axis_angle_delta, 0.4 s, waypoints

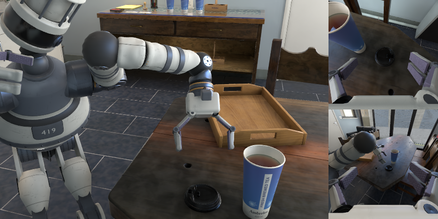R 334 -35 358, 26 92 -30, 96 -28 -2, 120. L 458 327 122, 56 -28 -78, -45 -89 0, 120. Camera 981 -70 551, -79 43 -43, 48 88 -1

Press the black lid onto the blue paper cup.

right position: 0.0 0.0 0.0; rotation: 0.91 -0.34 0.24 0.1
left position: 3.9 -3.3 -3.9; rotation: -0.40 -0.86 -0.32 4.1
